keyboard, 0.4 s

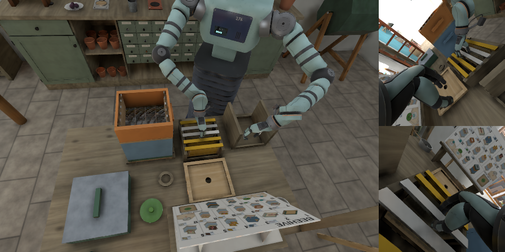R 137 880 561, 0 100 -1, 16 0 -99, 25, tips 12 20 105, 17 59 105, 3 57 105. L 348 720 454, 0 100 0, 98 0 17, 31, tips 12 -18 104, 18 -61 105, 4 -61 105. Base. Camera 985, 7 82 57, 100 -8 0

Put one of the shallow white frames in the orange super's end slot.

R> x10 thumb 0 7 -1 index 0 -5 0 middle 0 -5 0
